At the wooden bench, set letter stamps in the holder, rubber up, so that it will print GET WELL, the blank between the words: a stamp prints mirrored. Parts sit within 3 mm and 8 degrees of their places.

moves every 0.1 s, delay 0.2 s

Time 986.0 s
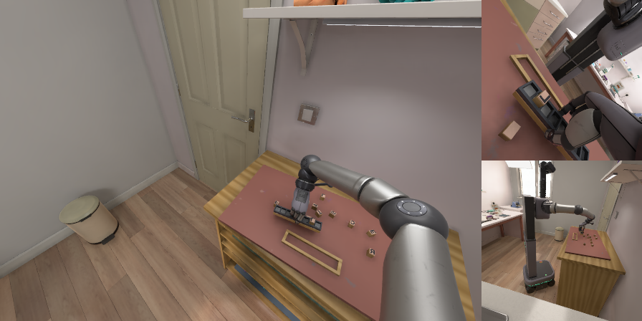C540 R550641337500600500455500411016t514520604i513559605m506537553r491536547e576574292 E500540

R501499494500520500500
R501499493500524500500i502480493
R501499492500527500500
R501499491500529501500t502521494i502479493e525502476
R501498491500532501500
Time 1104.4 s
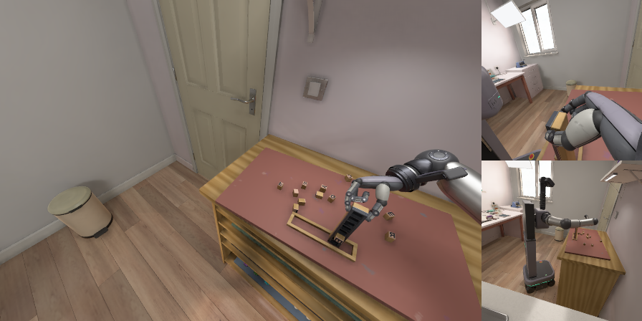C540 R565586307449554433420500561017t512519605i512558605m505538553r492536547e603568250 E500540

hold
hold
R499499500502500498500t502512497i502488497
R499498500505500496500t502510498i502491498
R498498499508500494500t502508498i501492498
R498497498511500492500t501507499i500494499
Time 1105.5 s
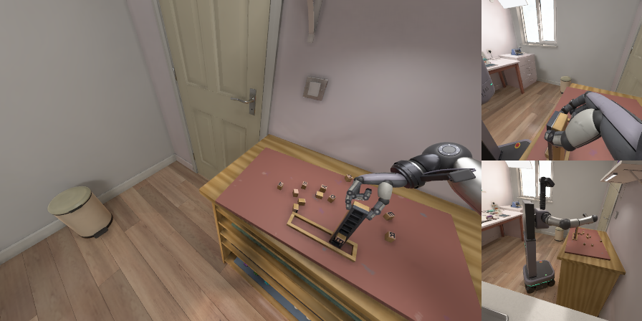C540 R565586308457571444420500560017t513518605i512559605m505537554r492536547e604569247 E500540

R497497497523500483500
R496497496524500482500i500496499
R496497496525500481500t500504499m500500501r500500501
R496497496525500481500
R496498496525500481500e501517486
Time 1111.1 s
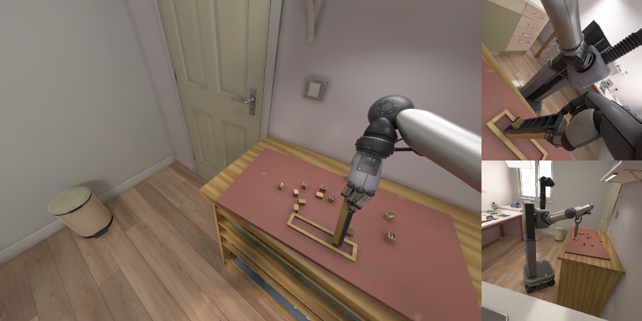C540 R561581309500600500444500417017t513519605i512558605m505538553r492536547e593549262 E500540

R505501495499498501500e500495494
R506502495e500495494
R506502494499498500500e500495494
R505502495e500496495
R504501496499499500500e500497496
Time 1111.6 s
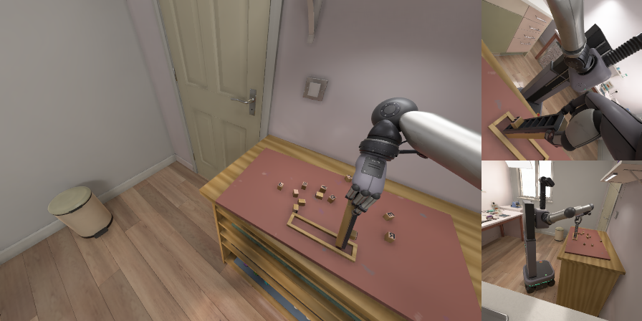C540 R563582308499600499445499416017t513519605i512558605m505538553r492536547e593548260 E500540

R502503498t500511498e500499498
R500505499
R499506500
R499506499
R499504499
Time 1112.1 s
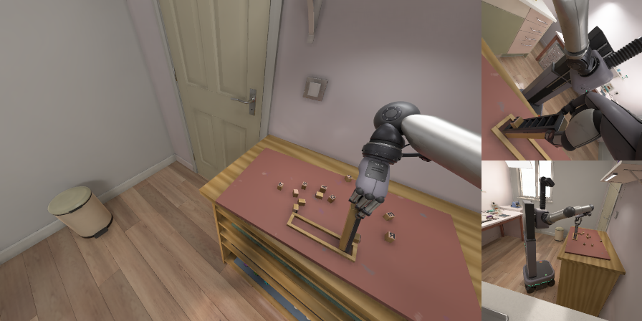C540 R565584307499600498446498416017t512519605i512559605m505538553r492536547e593547259 E500540

hold
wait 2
R499500500
R498501501t500509498i501491498
R496501503t500508498i501492498
R493501504r500500501
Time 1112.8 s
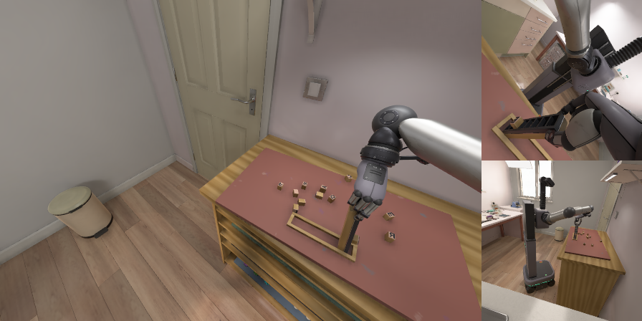C540 R565585307499600498446498416017t512519605i512559605m505538553r492536547e594547259 E500540

R490501506t501507499i502493499m500500501
R487502508
R483503510i501494499m500499501r500499501
R481505512m500499501
R479507513
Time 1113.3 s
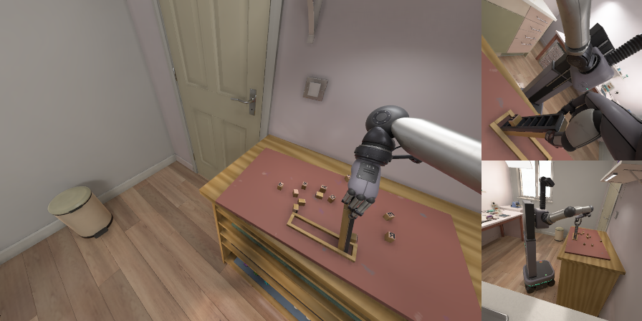C540 R562586309499600498446498416017t512519604i513559605m505538554r492536547e592546261 E500540

R478509514
R478511514t501506499m500500501r500500501
R478513513
R480515513
R481516512
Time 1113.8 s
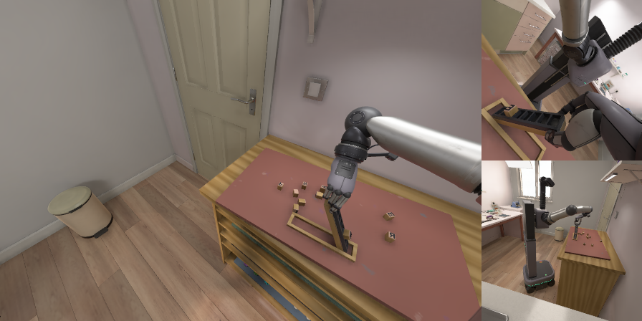C540 R554589315499600498446498416017t512519605i513559605m505537555r492535548e587544268 E500540

R483516511
R485516509
R487515508
R489514506
R491511504
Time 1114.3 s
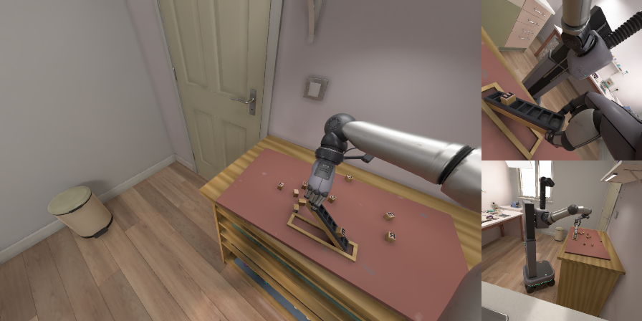C540 R546596320499600498446498416017t512519605i513559605m505537555r492535549e583544274 E500540

R494508503
hold
hold
R499500499
R499500499
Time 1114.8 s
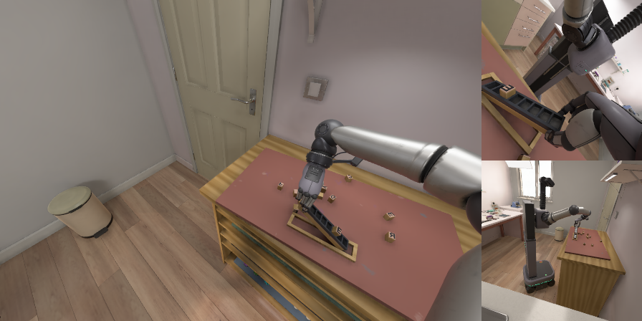C540 R543601322499600498446498416017t512519605i513559605m505537555r492535549e580545278 E500540

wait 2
R499502499
R498504499
R498508499
R498510500
R498513500
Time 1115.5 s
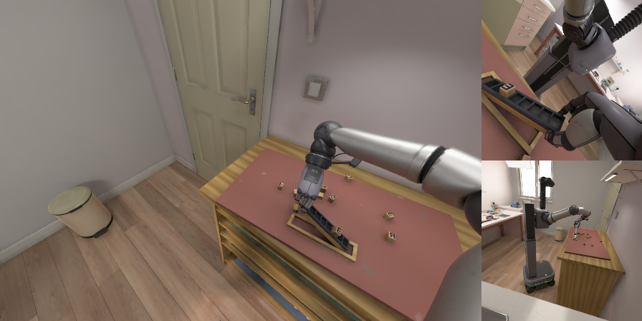C540 R543602322499600498446498416017t512519605i513559605m505537555r492535549e580545278 E500540

R499515500
R499517500
R498518500
R498518500
R498517500
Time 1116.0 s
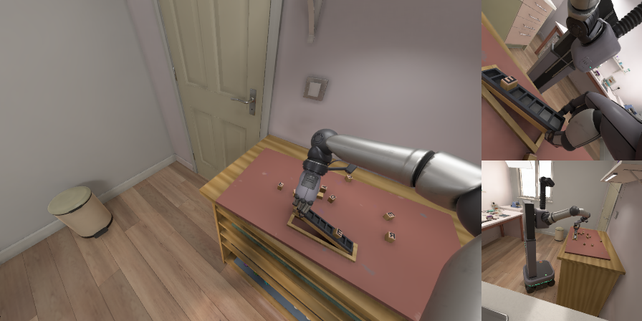C540 R542608322499600498446498416017t513519605i513559605m505537555r492535549e580547279 E500540

R498516499
R498514500
R498512500
R499508500
R499504500
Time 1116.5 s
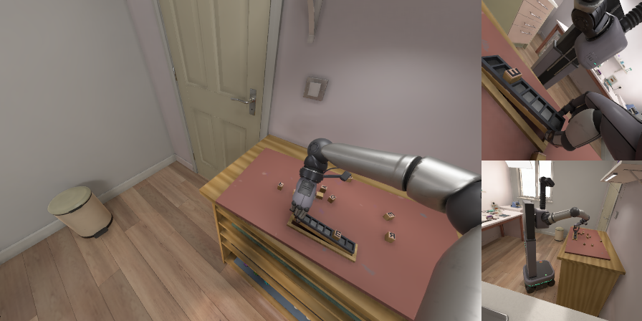C540 R542615322499600498446498416017t513519605i513559605m505537555r492535549e580549281 E500540

hold
R499500499
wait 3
R499500499
R500502499
R500503499
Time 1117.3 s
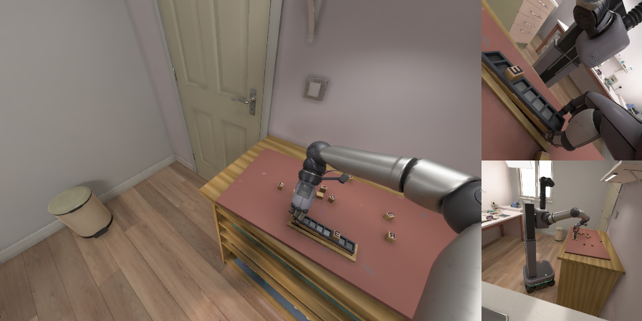C540 R542617323499600498446498416017t513519605i513559605m505537555r492535549e580550281 E500540

R500504499
R499504499
R498505499
R498505500
R498505500
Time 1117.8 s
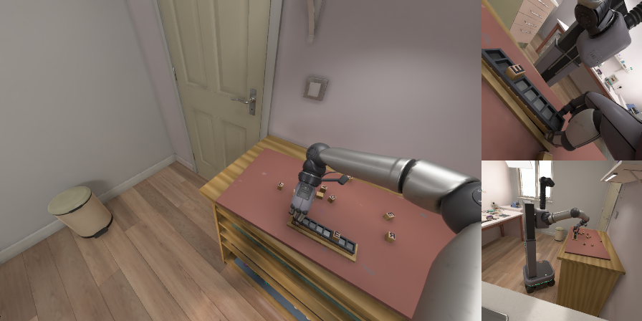C540 R542619322499600498446498416017t513519605i513559605m505537555r492535549e580551282 E500540

R499504500
R499503500
R499502500
hold
R499501499
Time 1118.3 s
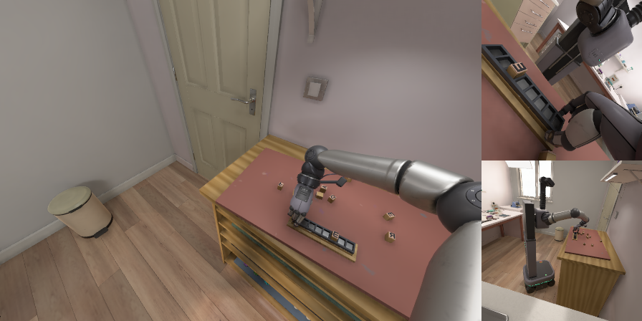C540 R542621323499600498446498416017t513519605i513559605m505537555r492535549e580552283 E500540

R499500499
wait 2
Rt499503499i500497499
Rt500501500i500500501
Rt500498500i500502500
Rt500497500i500503500
Rt500496500i500504499
Rt500494500i500505500m500500502r500499502
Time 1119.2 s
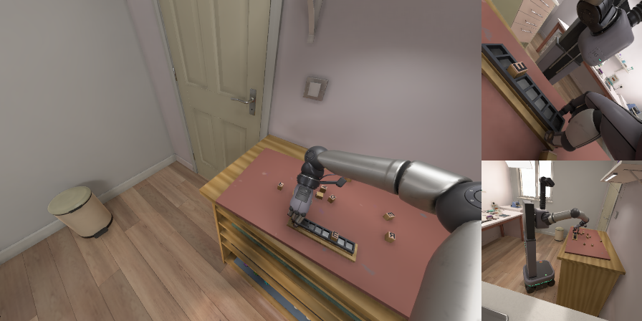C540 R542621323499600498446498416018t513518605i513560606m505537555r492535549e580552283 E500540

Rm500499504r500499504
Ri500502500m500500505r500499504
Rt500499500m500500505r500499504
Rt500501500
Rr500500502
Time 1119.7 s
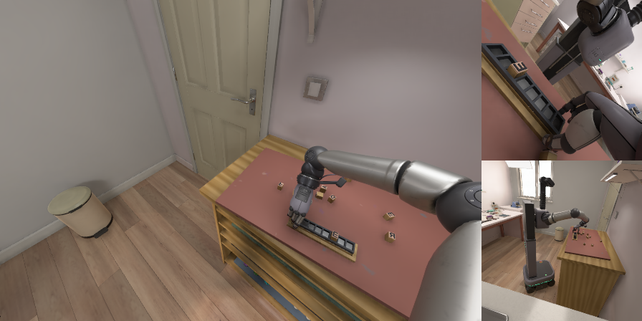C540 R542622323499600498446498416027t512512605i513566606m505536559r492534552e580552283 E500540

Rm500500501
R499498499
hold
R499496499
R499494500
R499490500
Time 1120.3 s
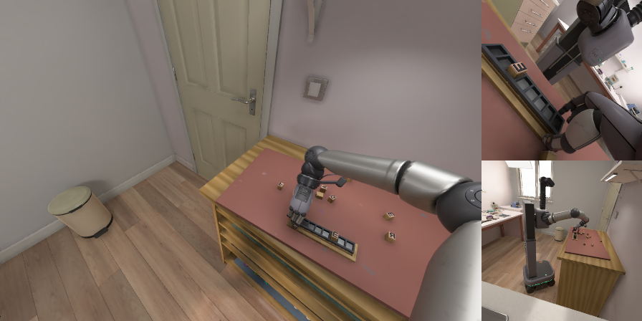C540 R541621323499600498446498416026t513513605i513566605m505537562r492534555e580552283 E500540

R499486500
R499483499
R499482499
R499483499
R499486499
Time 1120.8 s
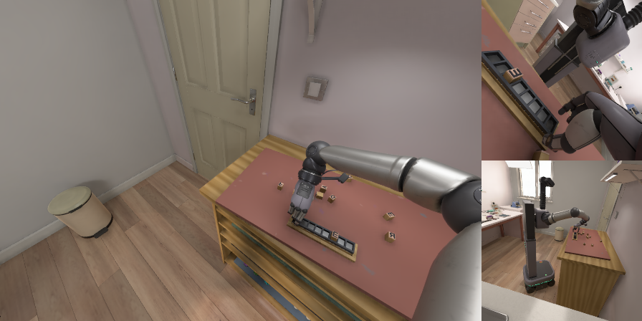C540 R542616323499600498446498416026t513513605i513566605m505537562r492534555e580550282 E500540

R499490499
hold
hold
hold
hold
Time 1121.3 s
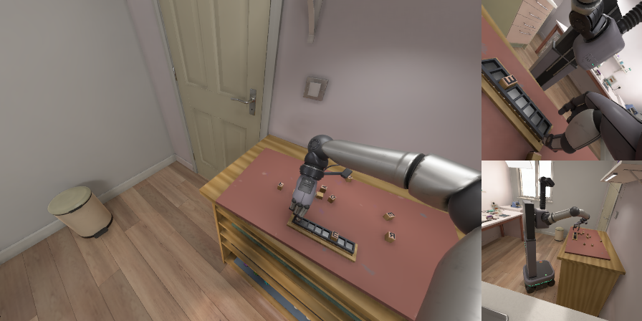C540 R541612323499600498446498416026t513513605i513566605m505537562r492534555e580548280 E500540

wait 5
R500499500504505506500t500501500i500499500
R501498501509511512500t500506499i500495499m500500499r500500499
R503498502516519519500t500503500i500497500m500500501r500500501
R503498501522525524500t500503500i500497500m500499500r500500501
R502500502528532525500t500505500i500495500m500500498r500500498
R501501503530537523500t500501500i500499500m500500499r500500499
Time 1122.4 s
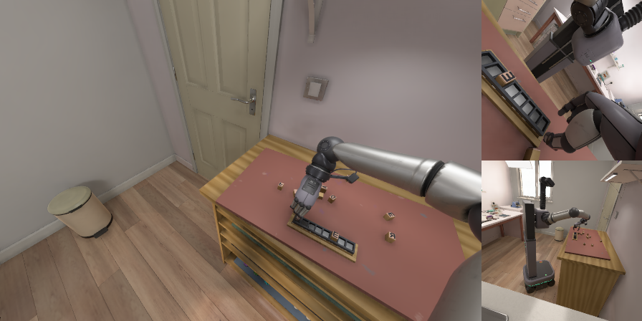C540 R542612323488599508438499422021t513516604i513563605m505537562r492534555e586550275 E500540

R499501504529540518500t500506499i500495499m500500499r500500498
R497500506524541512500t500499500i500501500m500500502r500500501
R494501507516541506500
R494502509508540502500
R495505509501537501500r500500501
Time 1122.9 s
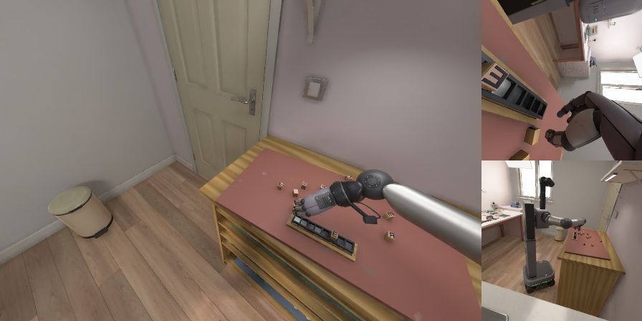C540 R542612327479581555407501464015t513520604i513559605m505536561r492534554e604570248 E500540

R496507509497534501500t500499500
R497507508495527501500
R498506506495520501500
hold
R499502501498506500500
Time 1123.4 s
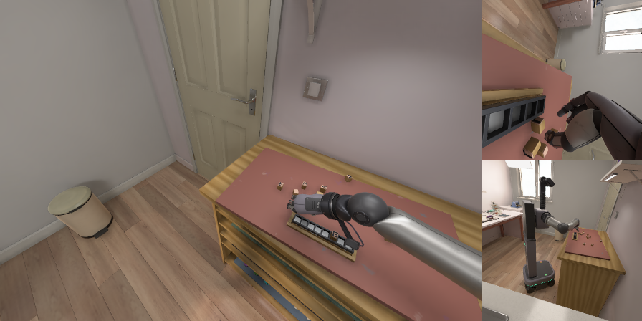C540 R542615330509579561401500515018t513518604i513561605m505536563r492534556e605576243 E500540

hold
hold
R499500500500500500500
hold
R499503501t500505500i500493500
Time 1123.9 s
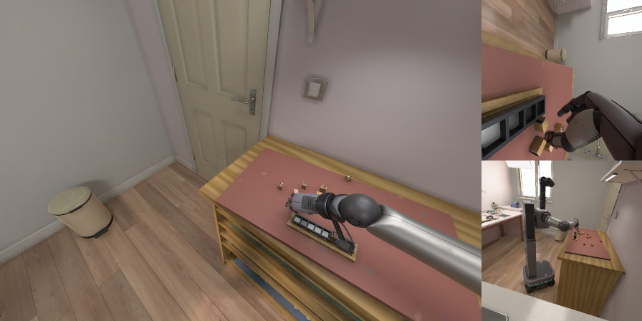C540 R542616331515581557403500525019t512517604i513561605m505536563r492534556e605573245 E500540

R500509503i500491500
R500515504i500496500
R500518505t500504500i500496500e500500505
R500516504t500503500e499499505
R500513504500499500500t500504500e500500504
R500508502t500501500e499499503
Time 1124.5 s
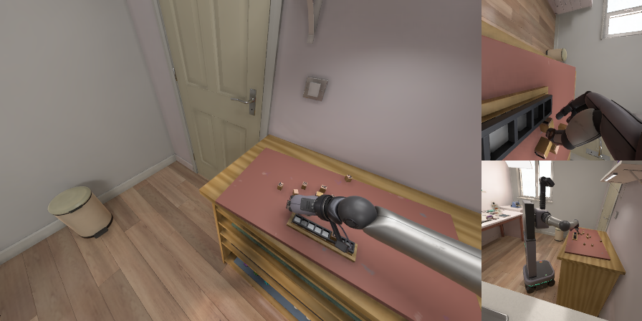C540 R542620332515581557403500525010t513522604i513555605m505536563r492534556e605572247 E500540

Rt500505499i501494499m500500498r500500499
Rt500506498i501492498m500500497r500500497
hold
Rt501506498m500500497
Rt501506499m500500497r500500498
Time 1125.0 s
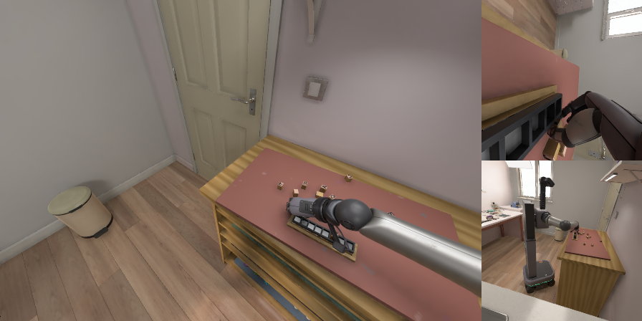C540 R543623333514581557403500524005t513526604i513551605m505536561r492534555e604571248 E500540

R499500500r500500498
Rm500500497r500500498
R499499500
R499495500m500500498r500501498
R499490500
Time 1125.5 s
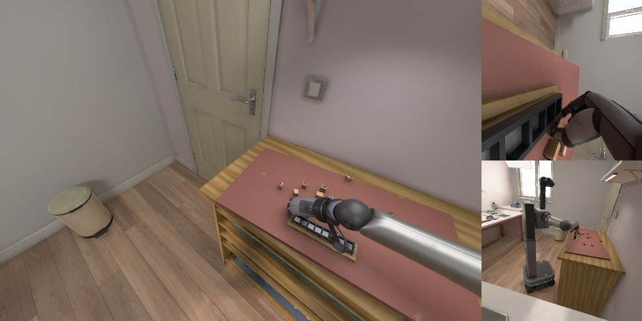C540 R543623333514581557403500524005t513526604i513551605m505537557r492534551e604571248 E500540

R499483500t501505499i501495499m500501499
R500477500499500500500r500501499
R504474500495500501500
R511474499490500502500t500503499i500496499m500500501
R519479497482499504500t500502499i500497499r500499501
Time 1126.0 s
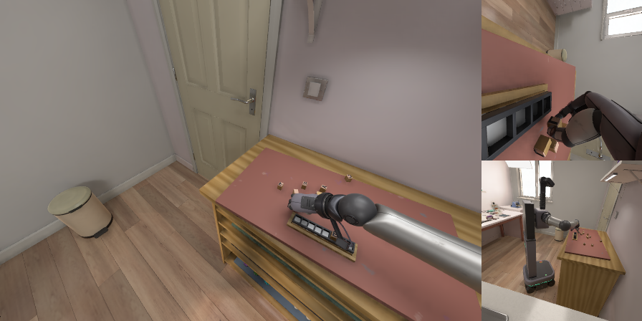C540 R543618333514581557403500524006t513526604i513551605m506537555r492535549e604571247 E500540

R526484495476497506500i500498499m500499502r500499502
R532490495470496507500t500501500m500499503r500499503
R536494494465496508500t500504499i500497499
R539496494462496508500t501506499i501494499m500500501r500500501
R540497494460496508500t501507498i501494498m500501498r500501499
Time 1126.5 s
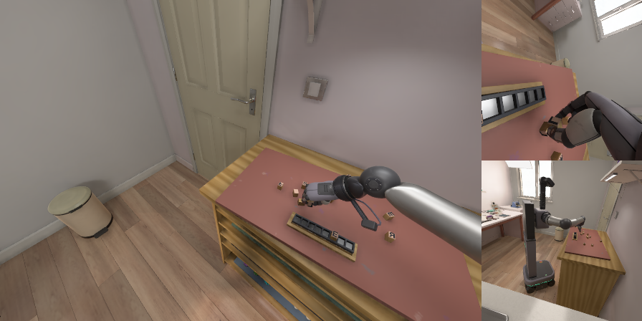C540 R553611331507595529402501522006t513525604i513551605m506536557r492534551e604568248 E500540

R540501494460496508500m500500498r500500498
R539505494461497507500t500506499i501494498m500500498r500500498
R536510495464497506500m500500499r500500498
R532514495469497505500t500507498m500501499
R525514496475497503500m500501499r500501499
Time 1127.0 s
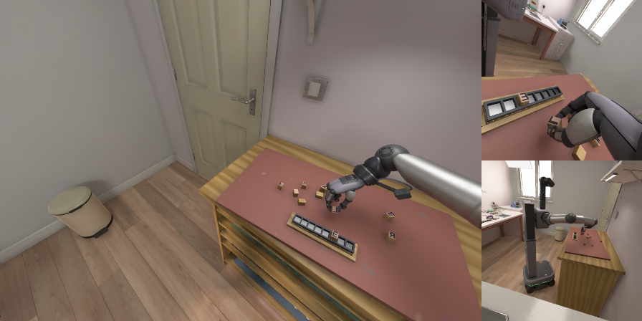C540 R570612326496596473401500516005t513526604i513550605m506537556r492535550e597559263 E500540

R518511497482498502500t501506499
R510507498489499501500t501505499
R505503498
Ri501495499r500500501
R500499499500500499500t500504499i500496499m500499501
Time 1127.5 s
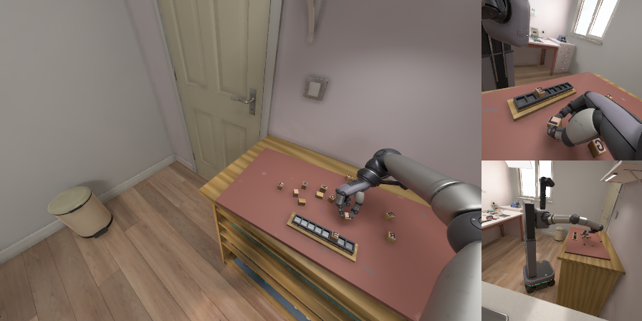C540 R579617324492583445401500513006t513526604i513551605m506538555r492536548e589563278 E500540

R499499499t500503499i500497499m500499502r500499502
Rt500502499r500499502
Ri500498500m500500502r500499502
Rm500500502r500499502
R499501499t501507498i501494498r500500501
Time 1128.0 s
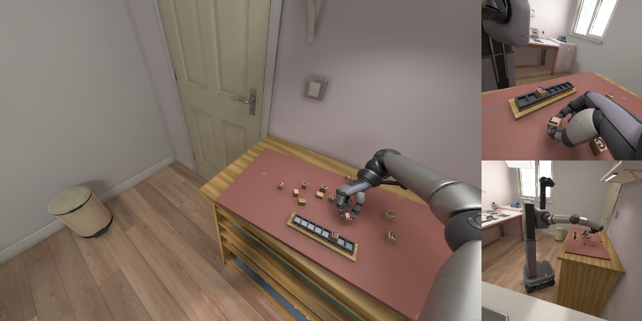C540 R579617324493583445401500513006t513525604i513551605m506537557r492535551e588564279 E500540

R499504500499500500500t501506499m500500499r500500499
R499507500t501504500i501495499
R499508500t501505499i501495499
R500507499499500500500t501507498i501494498r500501499
R500507499t500505499i500495499
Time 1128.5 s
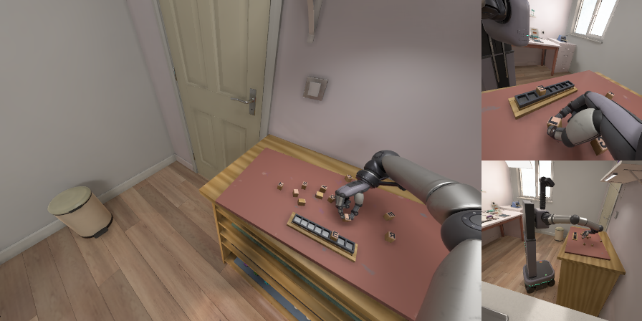C540 R579619324493582444401500513006t513526604i513551605m506537557r492534551e588564279 E500540

R499506500t500503499i500496499
R499505502i500497499m500500501r500500501
R499503503t500502500r500499502
R500502503i500499500m499500502
R499502503t500502500i500499500m499500502r500499502
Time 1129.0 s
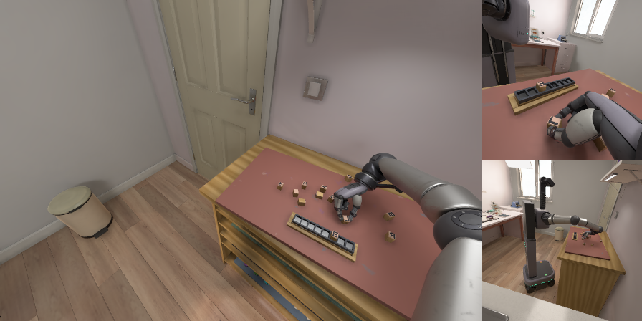C540 R579622324493582443401500513006t513525604i513550605m506537557r492535550e587566281 E500540

hold
R499500500m500500502r500500502
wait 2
Rt500501500i500499500
Rt500499500i500499500m500500499r500500499
Rt500498500i500502500
Rt500497500i500503500
Rt500496500i500505500
Rt500493500i500509500m500500501r500500501
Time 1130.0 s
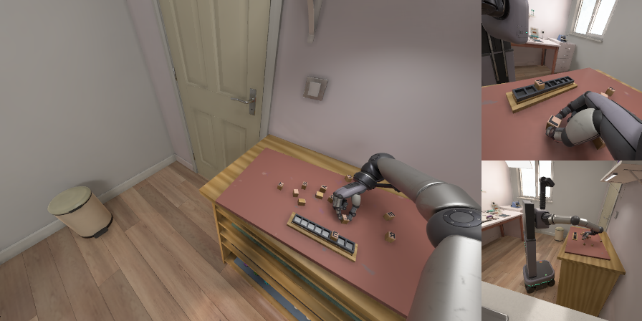C540 R579622325493582443401500513008t513524605i513551606m505537559r492534553e586567282 E500540

R499496499t500486500i500516500m500500502r500500502
R499493499t499483500i499519500
R499488499t499487499m500500502
R499485499r500500501
R499483499502502500500
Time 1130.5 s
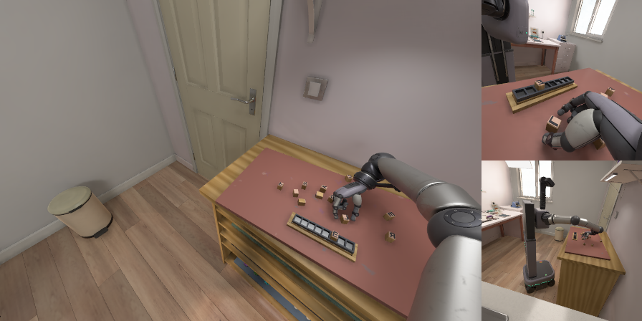C540 R579622325493582443401500513029t513511605i513567606m505537561r492534554e586567282 E500540

R500483499505504499500
R500484498510509498500e519488473
R500487497514514497500e527491460
R500490496519519495500e533496446
R500494495522523493500e534503437
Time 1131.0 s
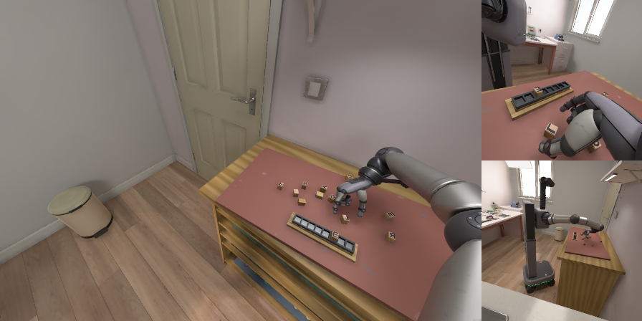C540 R580616325491585447401501517039t512504604i512574606m505537562r492534555e589563277 E500540

R499497495524526490500e533518430
R497498495524528489500
R495499496523530487500
R494498498521532486500
R494498499517534486500e503562461
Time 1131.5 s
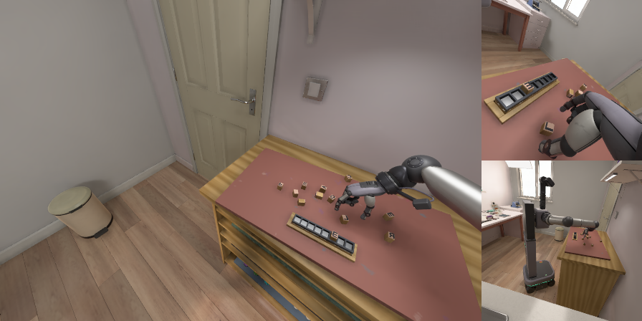C540 R580614324490597479413502549039t512504604i512574606m505537562r492534555e603566251 E500540

R496498500513535488500
R499498499508536490500
R500498499505536493500
R500499499502534497500
R500499500501533500500
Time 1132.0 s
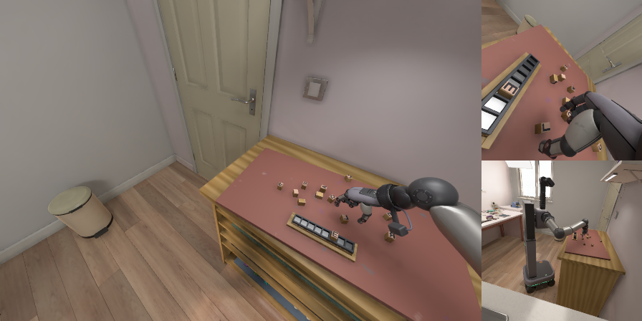C540 R579614324505600503446501584039t512504604i512574606m505537562r492534555e605589235 E500540

R500500500500531503500
R500499500500528505500
R500499500500525506500
R500499500500521505500
R499500500500516504500
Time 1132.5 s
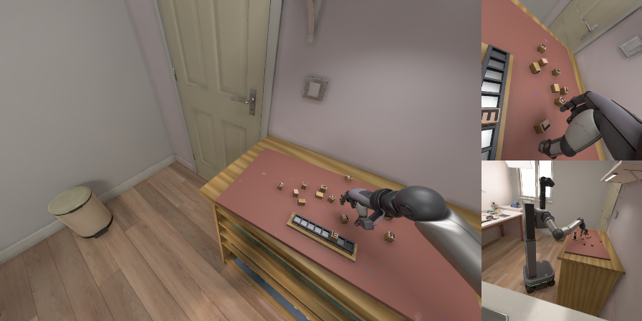C540 R580614324506600501490500600039t512504604i512574606m505537562r492534555e605590233 E500540

R499500500500512503500
hold
hold
hold
hold
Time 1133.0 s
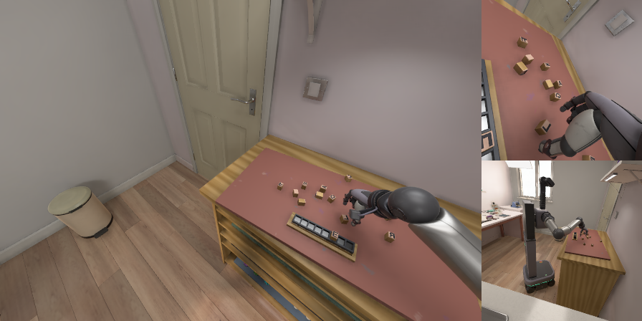C540 R580614324500600500513500599039t512504604i512574606m505537562r492534555e605589234 E500540

R499506500t500506500i500498499
R500512501t500513500i500490499
R500517501t500513501i500489500
R500517501t500511500i500487500
R499514500t500509500i500488500
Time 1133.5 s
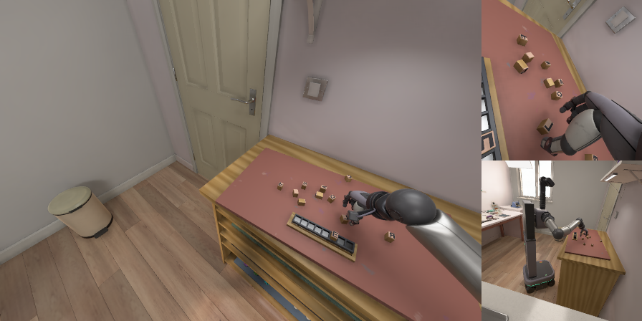C540 R580616324500600500514500599029t512511604i512569605m505537562r492534555e605589233 E500540

R499511500t500508500i500495500
Rt500502500i500495500
Rt500503500i500497500
Ri501496499
Rt501507498i501493498m500500498r500500498
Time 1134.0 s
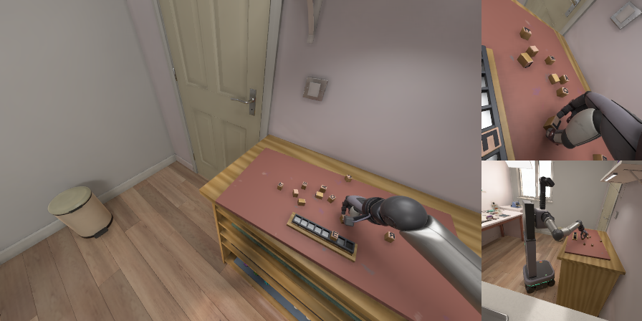C540 R580621324500600500514500599012t512522605i512557605m505536562r492534555e605591232 E500540

Rt500501500i500499500m500500501r500499500
Rt500505499i500496500m500500499r500500499
Rt501505499i501494499m500500497r500500498
Rt500506498i501492498m500500497
R499497500i501493498m500500497r500500498
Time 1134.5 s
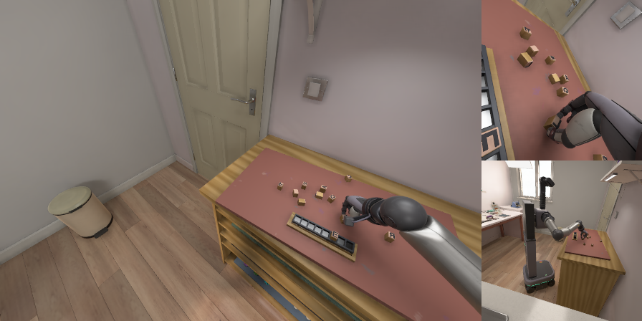C540 R580621324500600500514500599008t512524604i513554605m505536561r492534554e605591232 E500540

R499491500t500505499i500494499m500500497r500500498
R498484500499498500500t501506499i501494499r500500498
R498477499499495500500t501507499i501494498m500500498r500500498
R497473497499487499500t501506499i501495498m500501498r500501498
R495472494499477499500t500504499i500496499m500500499
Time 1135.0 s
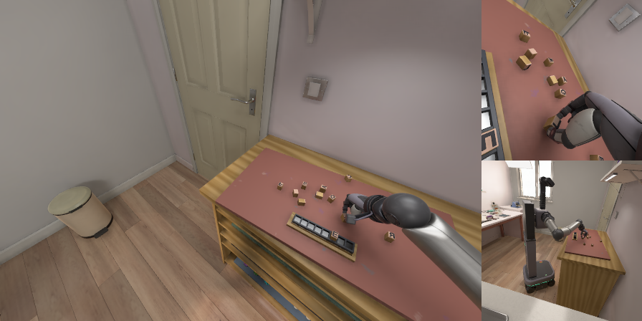C540 R580618324500600500513500599008t512524604i513553605m505537557r492534551e605590233 E500540

R493477491498467498500t500503499i500497499m500500501r500501500
R492484489498459497500r500500501
R491491487498452496500t500502500i500498500m500500502r500500502
R490495486498445495500t500504499i500497499m500500502r500499502
R489497485499440495500t501506499i501494499m500500501r500500501
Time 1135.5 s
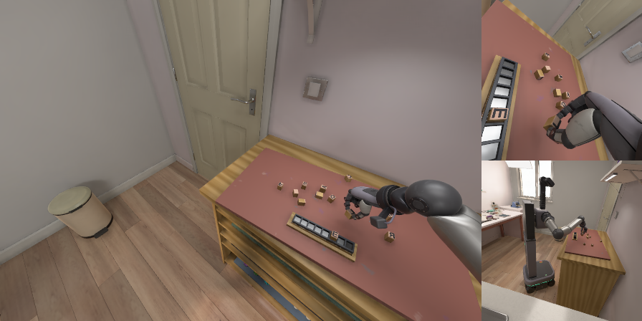C540 R578609321503600498472503596009t512524604i513553605m506537556r492535550e605589233 E500540

R489499483500437494500t500505499i501494499r500500499
R489499482502435495500t500504499i500496499m500500499
R489499482503433495500t500503500
R489499482504433496500t500502500i500497499m500500501r500500501
R489500482504435496500i500498500
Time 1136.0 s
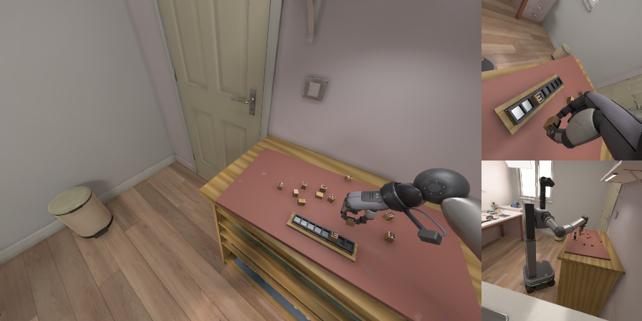C540 R574608314511599504409509540008t512524604i513553605m506537557r492535550e605585236 E500540

R490500483504438497500m500500502r500500502
R491501484505442498500t500502499i500499499m500500502
R492502485505447499500r500499502
R493504487504453499500
R494504489503462500500i500498500
